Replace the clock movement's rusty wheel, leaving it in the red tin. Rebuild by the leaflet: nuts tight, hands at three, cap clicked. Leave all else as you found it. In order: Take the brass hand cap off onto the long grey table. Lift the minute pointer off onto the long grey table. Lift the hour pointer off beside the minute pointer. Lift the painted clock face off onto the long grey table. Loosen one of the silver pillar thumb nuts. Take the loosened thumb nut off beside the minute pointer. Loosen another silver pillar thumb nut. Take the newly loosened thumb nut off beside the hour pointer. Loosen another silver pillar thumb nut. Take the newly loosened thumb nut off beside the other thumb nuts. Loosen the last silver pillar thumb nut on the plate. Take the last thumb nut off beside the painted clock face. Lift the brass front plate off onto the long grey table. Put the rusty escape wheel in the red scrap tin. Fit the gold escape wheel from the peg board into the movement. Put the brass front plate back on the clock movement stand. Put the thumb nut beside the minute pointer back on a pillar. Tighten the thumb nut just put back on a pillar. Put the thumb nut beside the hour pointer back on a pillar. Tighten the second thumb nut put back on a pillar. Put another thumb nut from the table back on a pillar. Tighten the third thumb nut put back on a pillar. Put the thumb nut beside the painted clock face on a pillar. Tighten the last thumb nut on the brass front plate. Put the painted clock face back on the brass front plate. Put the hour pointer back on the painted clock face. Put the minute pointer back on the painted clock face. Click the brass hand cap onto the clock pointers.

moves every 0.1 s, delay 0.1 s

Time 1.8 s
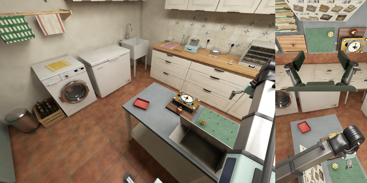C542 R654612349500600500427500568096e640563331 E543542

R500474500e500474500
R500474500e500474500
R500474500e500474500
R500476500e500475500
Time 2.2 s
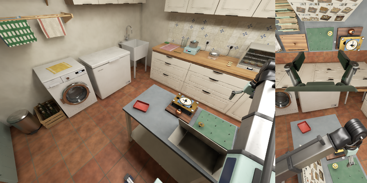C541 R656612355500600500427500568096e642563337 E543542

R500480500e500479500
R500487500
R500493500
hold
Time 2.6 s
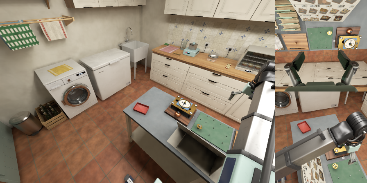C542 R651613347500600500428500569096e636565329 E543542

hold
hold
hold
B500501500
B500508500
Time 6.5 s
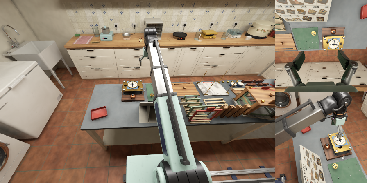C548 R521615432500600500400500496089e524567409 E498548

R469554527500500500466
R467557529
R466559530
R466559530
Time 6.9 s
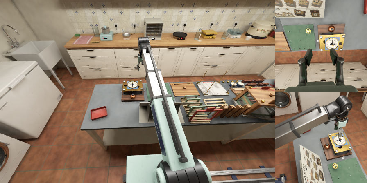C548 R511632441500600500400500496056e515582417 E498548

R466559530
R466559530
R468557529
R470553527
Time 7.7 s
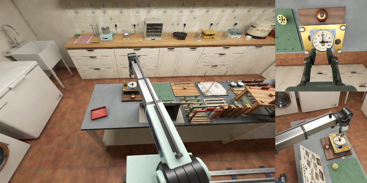C548 R490670460500600500400500496034e496614436 E498548

hold
hold
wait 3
R501499500
hold
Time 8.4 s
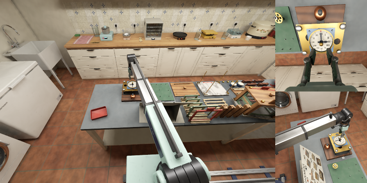C548 R489672461500600500400500496034e495616437 E498548

hold
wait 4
R500509500
R499519500
R499528500
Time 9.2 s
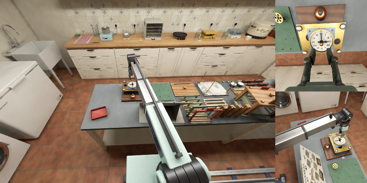C548 R489673461500600500400500496034e495618437 E498548

R499532500
R499529500
R500525500
R500516500
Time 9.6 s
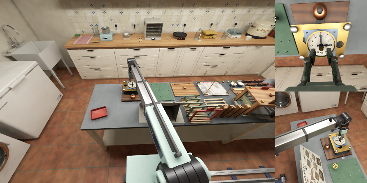C548 R489683461500600500400500496034e495626437 E498548

R500510500
hold
hold
hold
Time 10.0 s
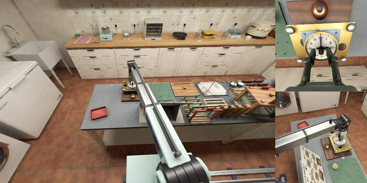C548 R489688461500600500400500496034e495630437 E498548

R500500500500499500466
hold
R500500500500500500500
hold
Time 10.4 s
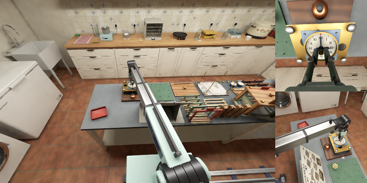C548 R489688461500600500400500495015e495630437 E498548

hold
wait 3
R500492500
R499485499
R494479499
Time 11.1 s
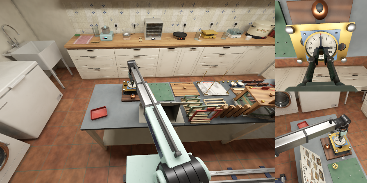C548 R489685461500600500400500496015e495628437 E498548

R485482499
R469486499
R454489498
R442494497
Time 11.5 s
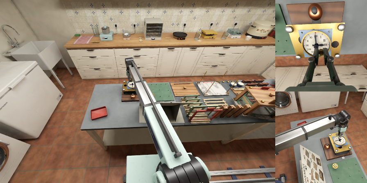C548 R479680460500600500400500496015e487623436 E498548

R435498498
R433504497
R434512497
R441526497
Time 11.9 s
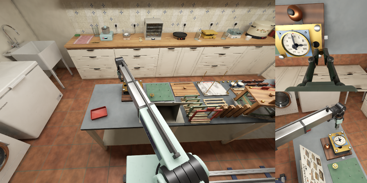C548 R459680459500600500400500496015e471623437 E498548

R450540498
R466553499
R480561499
R492559499
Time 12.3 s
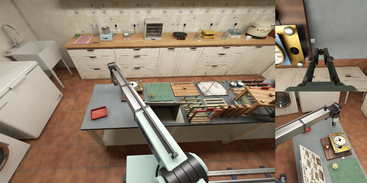C548 R443695459501600500400501496015e454634437 E498548

R497552499
R499540499
R500529500
R500522500
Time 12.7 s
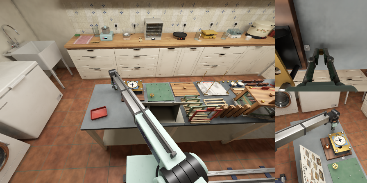C548 R441714459500600500400500496015e452653437 E498548

R500518500
R500513500
hold
hold
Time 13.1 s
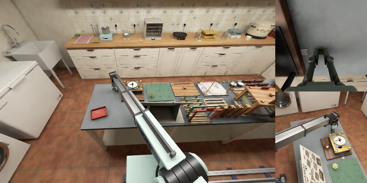C548 R441718459500600500400500496015e452657437 E498548

R500501500500500500515
hold
hold
hold
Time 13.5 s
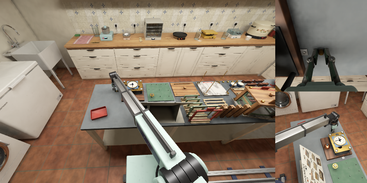C548 R441719459500600500400500496029e452657437 E498548

hold
hold
R500490500
R500478500
R500461500
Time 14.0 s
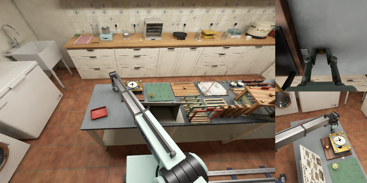C548 R441716459500600500400500496030e452655437 E498548

R501449500
R503440500
R509436500
R522439501
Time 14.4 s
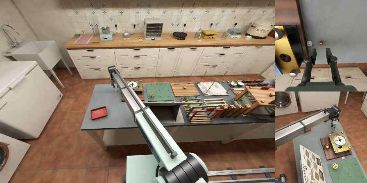C548 R442696459500600500400500496030e454637436 E498548

R535447502
R550462503
R560476503
R566488503
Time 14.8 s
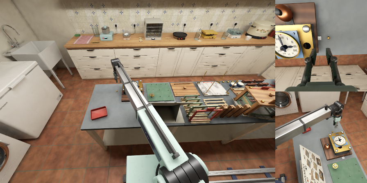C548 R458680460500600500400500496030e468623437 E498548

R568497502
R565503502
R559508503
R544513502
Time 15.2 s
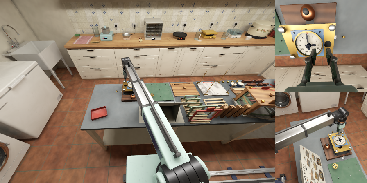C548 R481680460500600500400500496030e489623436 E498548

R529518502
R514522501
R506523501
R501518500
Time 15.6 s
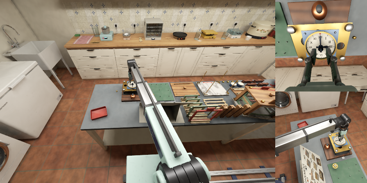C548 R489687461500600500400500496030e495630437 E498548

R500511500
hold
hold
R500500500500500500470
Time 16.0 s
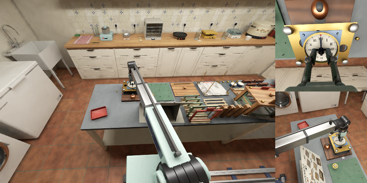C548 R489690461500600500400500496030e495632437 E498548

hold
hold
hold
hold
hold
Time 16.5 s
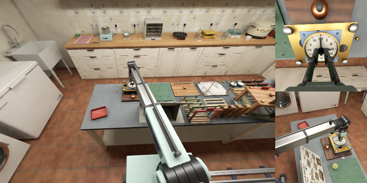C548 R489690461500600500400500496017e495632437 E498548

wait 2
R500492500
R499484500
R499478499
R496477497
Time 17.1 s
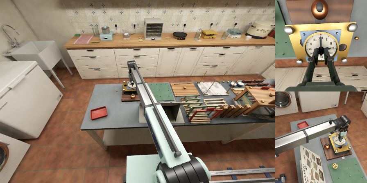C548 R489688461500600500400500496017e495630437 E498548

R484481492
R470485485
R454490477
R443494471
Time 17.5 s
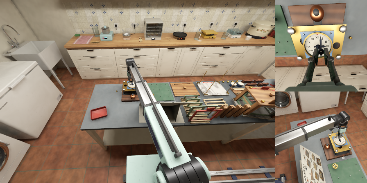C548 R482680457500600500400500496017e487623432 E498548

R437499468
R435505467
R439518469
R446533472
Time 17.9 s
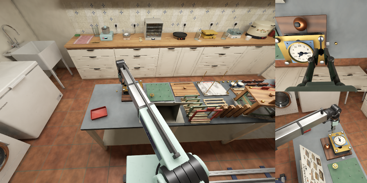C548 R460680446500600500400500496017e467624422 E498548

R460549479
R473560487
R486563493
R495559497
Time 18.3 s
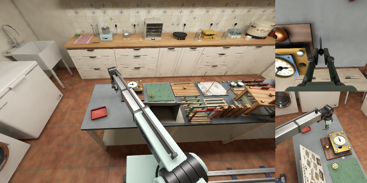C548 R447695440500600500400500496017e458636418 E498548

R499547499
R500535500
R500525500
R500520500
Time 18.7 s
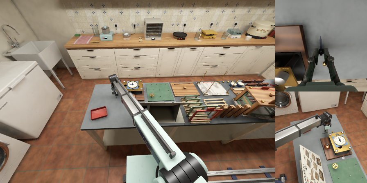C548 R445713439500600500400500496017e457652417 E498548

R500513500
hold
hold
hold
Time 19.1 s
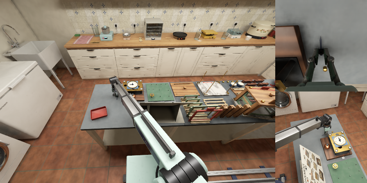C548 R445718439500600500400500496017e457657417 E498548

R500501500500500500513
hold
hold
hold
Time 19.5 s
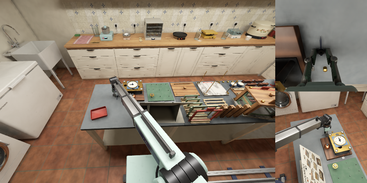C548 R445719439500600500400500496030e457657417 E498548

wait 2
R500489500
R500476500
R500458500
R501445500
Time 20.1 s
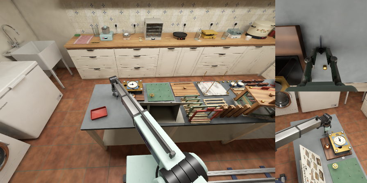C548 R445714439500600500400500496030e457651417 E498548

R505437502
R511434505
R524439512
R537448519
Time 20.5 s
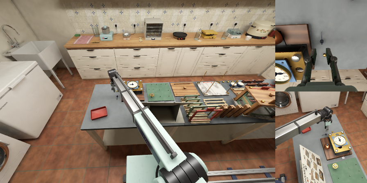C548 R447694440500600500400500496030e459636417 E498548

R551465526
R558480530
R563493532
R563500532
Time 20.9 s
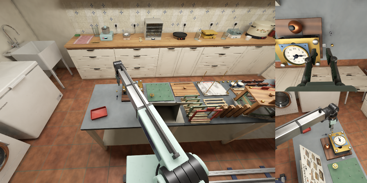C548 R465679449500600500400500496030e477622427 E498548

R559506530
R550510526
R535517517
R520522510
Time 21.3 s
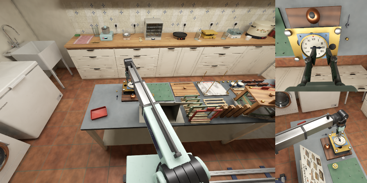C548 R485682459499600500400499496030e494625436 E498548

R508525504
R502525502
R500519500
R500511500500500500470
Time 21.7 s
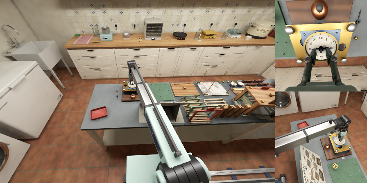C548 R489689461500600500400500496030e495631437 E498548

hold
hold
hold
hold
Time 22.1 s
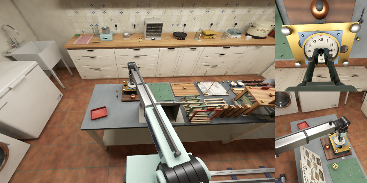C548 R489692461500600500400500496017e495634437 E498548

hold
R500493500
R500486500
R500479499
R499478499
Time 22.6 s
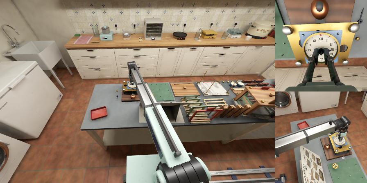C548 R489689461500600500400500496017e495630437 E498548

R496479499
R490481497
R476484494
R462488490
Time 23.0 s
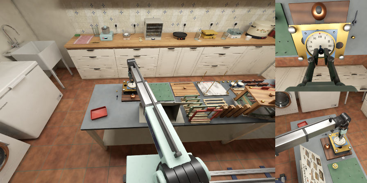C548 R487682460500600500400500496017e494625436 E498548

R447493486
R439498483
R435504482
R436511482
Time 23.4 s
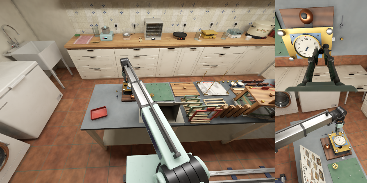C548 R468679455500600500400500496017e474623431 E498548

R443525484
R452539487
R467552491
R480560495
